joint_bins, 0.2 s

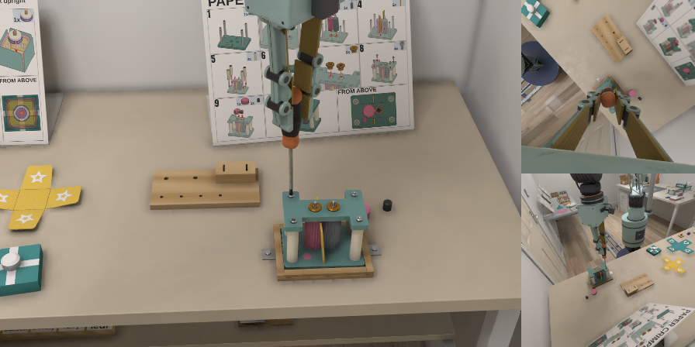R joints 49 30 90 0 60 -92, 551 -596 280, 0 0 -100, 68 -73 0, 31. Torso joints 46. Base. Camera -322 -510 869, 77 -3 -63, -5 -100 0

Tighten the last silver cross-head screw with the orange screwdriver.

128 128 128 127 127 190 27 128 128 128 128
